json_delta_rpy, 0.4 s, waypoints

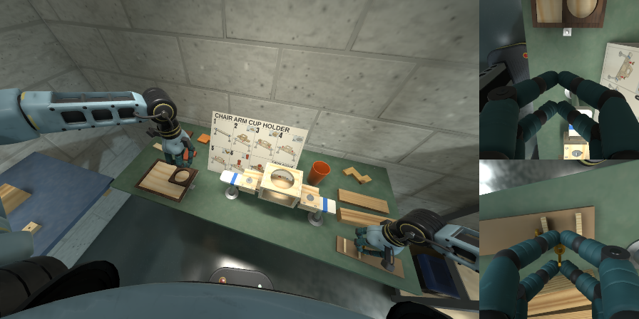R 283 -408 79, 0 0 -100, 39 92 0, 0, tips 19 -6 130, 19 8 131, -19 7 131, -19 -7 131. L 448 238 252, 0 0 -100, 98 -21 0, 0, tips 19 5 130, 19 -8 130, -19 -9 130, -19 5 130. Base. Camera 128 7 696, 62 7 -78, 11 -99 0

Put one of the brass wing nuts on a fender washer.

{"right": {"position": {"x": 16.1, "y": 40.5, "z": 94.3}, "rotation": {"roll": 0.1, "pitch": -0.2, "yaw": 12.6}, "thumb": {"thumb_x": -0.1, "thumb_y": 11.4, "thumb_z": -5.8}, "index": {"index_x": 0.0, "index_y": -17.9, "index_z": -9.4}, "middle": {"middle_x": 0.0, "middle_y": -17.4, "middle_z": -9.9}, "ring": {"ring_x": 0.0, "ring_y": 17.7, "ring_z": -9.9}}, "left": {"position": {"x": -0.2, "y": -0.1, "z": 0.1}, "thumb": {"thumb_x": 0.0, "thumb_y": -2.4, "thumb_z": -1.0}, "index": {"index_x": 0.0, "index_y": 4.1, "index_z": -1.1}, "middle": {"middle_x": 0.0, "middle_y": 3.3, "middle_z": -1.5}, "ring": {"ring_x": 0.0, "ring_y": -3.2, "ring_z": -1.4}}}
